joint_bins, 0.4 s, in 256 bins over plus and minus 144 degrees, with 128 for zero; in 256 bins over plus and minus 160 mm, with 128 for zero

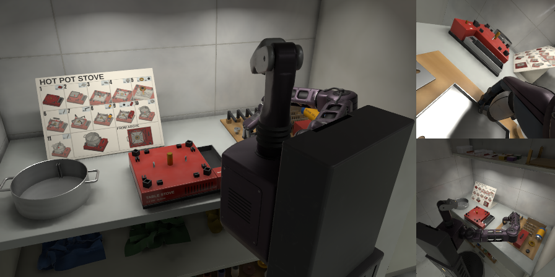R joints 105 75 -115 82 131 -68 -76, 451 -365 22, -1 0 -100, 33 95 0, 0, tips 13 35 104, 20 44 105, 5 44 104, -8 34 48, -18 34 44. Torso joints 536. Base. Camera -339 466 643, 69 -55 -47, -62 -79 1

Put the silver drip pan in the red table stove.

132 128 131 128 127 123 132 0 128 128 128 128 128 128 128 128 128 127 129 127 128 129 127 128 128 128 128
